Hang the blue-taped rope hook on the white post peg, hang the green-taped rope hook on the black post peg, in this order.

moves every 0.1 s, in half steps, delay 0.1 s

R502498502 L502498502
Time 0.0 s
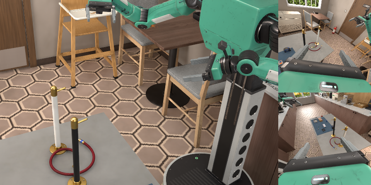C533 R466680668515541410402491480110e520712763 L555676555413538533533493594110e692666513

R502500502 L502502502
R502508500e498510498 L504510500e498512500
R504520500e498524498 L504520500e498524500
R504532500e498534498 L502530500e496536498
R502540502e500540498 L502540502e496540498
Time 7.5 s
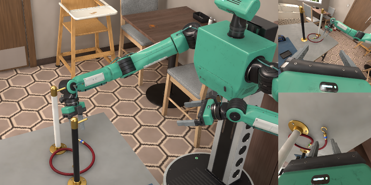C533 R445794602524590463562515577042e497752691 L556726555413538533533493594110e693716513

hold
hold
hold
R502496504
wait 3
R506508496500500500497
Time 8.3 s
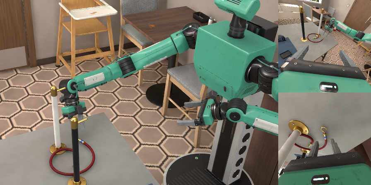C533 R445793603523590462563516576042e497753691 L556726555413538533533493594110e693716513

R510520490
R514534484
R516538480500500500495
R514536484
R510526488
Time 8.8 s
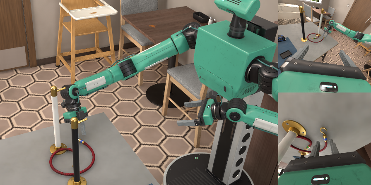C533 R448800599524590463563515577034e499755689 L556726555413538533533493594110e693716513

R506520492
R504512496
R502506500
R502500502
hold
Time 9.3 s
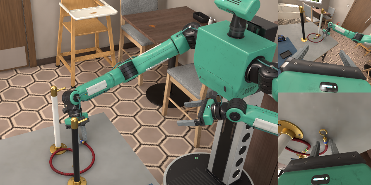C533 R449805597524590463562515577034e500756687 L556726555413538533533493594110e693716513

hold
R504500504500500500466
R504500506
hold
R502496504
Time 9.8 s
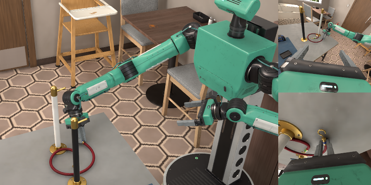C533 R450806597524590463562515577014e500757687 L556726555413538533533493594110e693716513

R504490502
R504480500
R504464500500498502500e498496494
R508448500498496504500
R514442502496494510500
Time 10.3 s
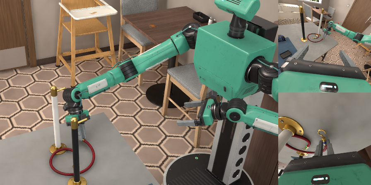C533 R450800597523590463562516577013e500757688 L556726555413538533533493594110e693716513

R514440506492490516500
R518442510489486522500
R518444510489482526500
R518446510489480528500
R518446508489482530500
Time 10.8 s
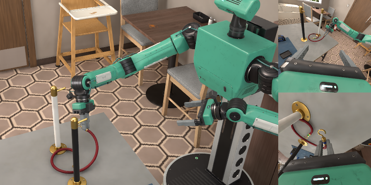C533 R454785598510590458547533582013e498757698 L556726555413538533533493594110e693716513

R518446508491482530500
R516446508493482530500
R514446508493482532500
R512448508495482532500
R510448506495482530500
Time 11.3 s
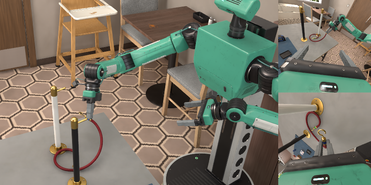C533 R459770600490587451518550585013e496755709 L556726555413538533533493594110e693717513

R508448506497484530500
R508448504497484532500
R506448504499484532500
R504448502499484532500
R502448502501484532500
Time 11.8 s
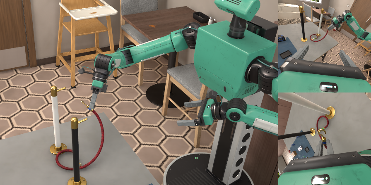C533 R460757601475581448492552585013e494751713 L556726555413538533533493594110e693717513

R500448502501484534500
R496448500503486534500
R494450498505486534500
R492450496505486534500
R490452494505488532500
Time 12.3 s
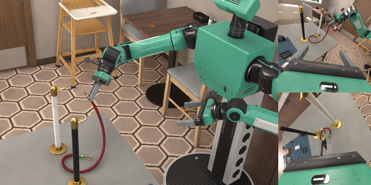C533 R459744600458572445465543583013e492745714 L556726555413538533533493594110e693717513

R486452494505490532500
R482452492507490534500
R478452489509490534500
R472454485509490532500
R468456483509490532500
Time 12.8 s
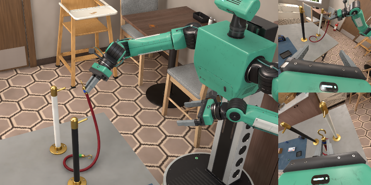C533 R454731597442561445447523581013e490738712 L556726555413538533533493594110e692717513

R466460481509492530500
R466466481509494526500
R474474487506496520500
R484484494504498514500
R492492498
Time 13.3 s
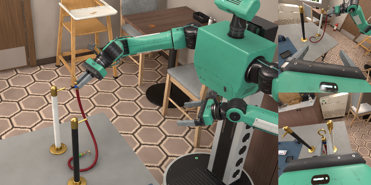C533 R446723592433551446439502579013e488733708 L556726555413538533533493594110e693716513

hold
hold
hold
R498508506
R494518508
R488532512
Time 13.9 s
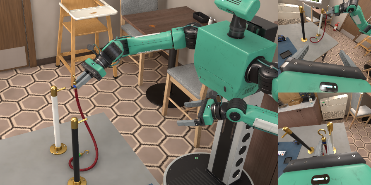C533 R445723592432550446439501579013e488733708 L556726555413538533533493594110e693716513

R482542512
R480544512
R482536508
R484522502
R484510496
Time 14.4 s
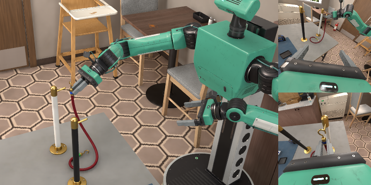C533 R440734594432550446439501579013e489737711 L556726555413538533533493594110e693716513

R482504492
R480502492
R478504491
R478504489
R480506490
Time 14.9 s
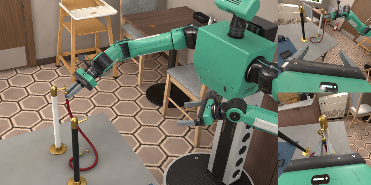C533 R435736592432550446439501579013e489738708 L556726555413538533533493594110e693716513

R482506492
R488504496
R494502500
R500502502
R502500502
